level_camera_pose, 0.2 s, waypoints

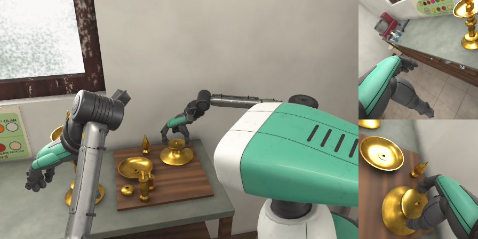R -17 708 1050, 1 100 0, -93 1 36, 70, tips 15 5 125, 24 90 126, 6 90 125, -10 43 56, -22 42 51. L -220 431 489, 0 100 0, 94 0 -35, 96, tips 15 12 123, 21 -106 124, 4 -106 125, -13 -107 122, -28 -104 102. Base. Camera 1568, 0 50 87, 100 1 0
R496677512501600500407501536070t500500500i500500500m500500500r500500500l500500500 L445608372500600500594500465096t500500500i500500500m500500500r500500500l500500500 B500500500

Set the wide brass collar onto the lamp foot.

R496677513501600500407501536055t501524498i499488500m500487499r500499501
